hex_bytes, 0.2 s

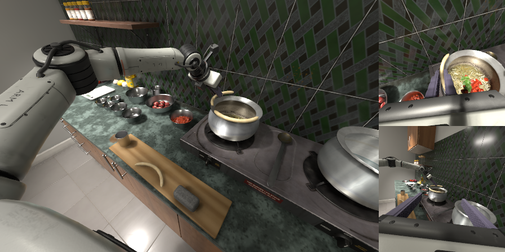R 406 183 -1, -32 7 94, 95 0 32, 128. L 132 291 581, 51 71 49, 69 0 -73, 14. Base. Head 23 40. Camera 547, 0 64 76, 100 0 0

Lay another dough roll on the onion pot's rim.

8008008008008008000007C97FD83A800800800E63800800800800800
